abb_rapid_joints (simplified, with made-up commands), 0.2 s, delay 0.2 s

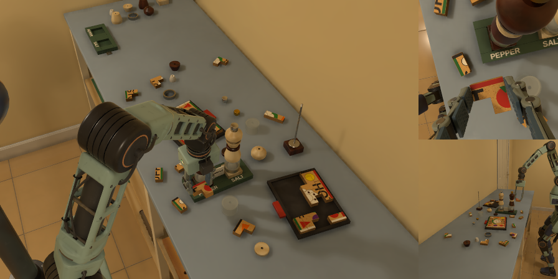R joints 0 19 31 117 -6 40 -60, 415 228 144, 6 15 -99, 100 6 7, 51. Torso joints 387. Base. Camera 98 -494 1135, 30 63 -72, 90 -44 0
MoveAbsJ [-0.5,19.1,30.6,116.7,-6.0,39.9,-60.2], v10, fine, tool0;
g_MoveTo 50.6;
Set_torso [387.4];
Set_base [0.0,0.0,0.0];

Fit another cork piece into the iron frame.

MoveAbsJ [0.8,22.9,24.0,110.8,-5.8,39.7,-50.4], v300, fine, tool0;
g_MoveTo 45.8;
